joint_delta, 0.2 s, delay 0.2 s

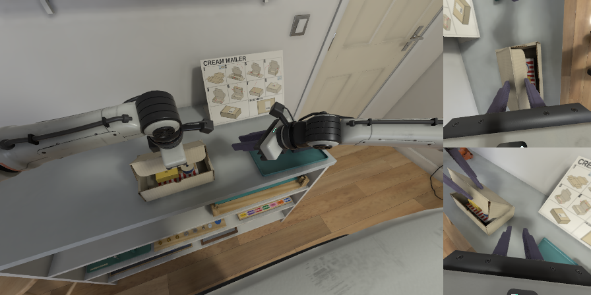R joints 79 76 -99 130 43 -34 39, 488 -200 142, 64 41 -64, 58 -81 6, 31. L joints 84 16 -88 103 59 -92 -1, 496 10 146, 43 2 -90, -90 -4 -43, 41. Torso joints 376. Base. Head -18 48. Camera 144 -24 544, 64 -21 -74, -31 -95 0

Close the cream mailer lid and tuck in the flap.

R638412495340981363081493 L464495406595310489630499 B500500500
